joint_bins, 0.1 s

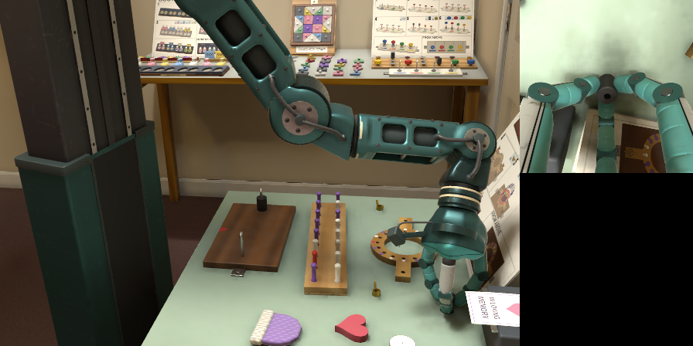R joints -24 26 57 -37 -99 -69, 484 106 25, 0 0 -100, -3 100 0, 17, tips 0 -17 152, 16 9 152, -13 8 152. Torso joints 778. Base. Camera 603 -717 595, -44 81 -40, 89 46 -5

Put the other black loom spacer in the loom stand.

128 127 132 128 125 126 2 128 129 127 128 128 128 128 128 128 128 128 128 128
